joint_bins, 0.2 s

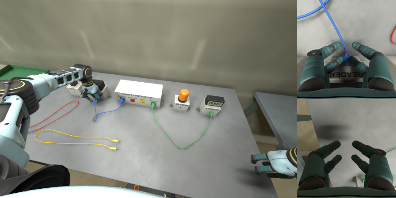R joints 55 109 -76 136 84 -69 -61, 285 -390 141, 0 0 -100, 0 100 0, 24, tips 19 -20 131, 19 20 131, -19 20 131, -19 -20 131. L joints 78 52 -102 56 94 -70 -84, 530 459 52, -4 4 -100, -3 100 4, 23, tips 19 19 131, 19 -20 131, -19 -14 130, -19 12 129. Torso joints 792. Base. Head 12 50. Camera 128 15 637, 62 13 -77, 20 -98 0

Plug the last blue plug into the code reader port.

128 128 128 128 128 128 128 160 128 107 130 128 149 130 128 149 130 128 107 130 128 128 128 128 128 128 128 51 128 128 128 128 128 128 128 128 128 128 128 128 128 128 128 128 128 128
